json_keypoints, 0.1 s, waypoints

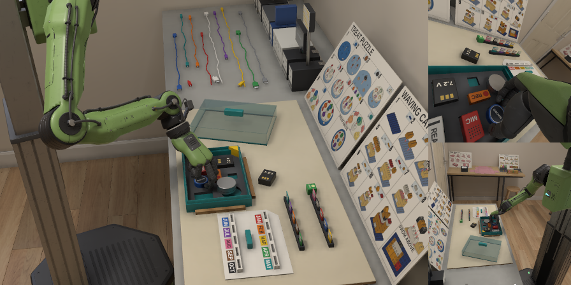R 285 -391 861, 0 5 -100, 41 -91 -5, 43, tips 14 18 124, 23 76 125, 6 76 125, -10 43 56. Base. Camera -96 -1558 1789, 28 78 -55, 93 -37 -5
{"arm": {"points": [285.5, -397.2, 980.8, 272.4, -362.4, 862.5, 298.2, -419.7, 859.5], "thumb": [14.3, 18.2, 124.4], "index": [23.4, 76.0, 124.9], "middle": [5.9, 76.2, 125.0], "ring": [-10.0, 42.9, 55.7]}, "base": [0.0, 0.0, 0.000]}

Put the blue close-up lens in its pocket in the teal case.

{"arm": {"points": [285.0, -396.5, 991.8, 272.5, -362.5, 873.2, 298.2, -419.6, 870.7], "thumb": [14.4, 18.1, 124.4], "index": [23.5, 75.8, 125.0], "middle": [5.8, 76.2, 124.6], "ring": [-10.0, 42.4, 57.1]}}
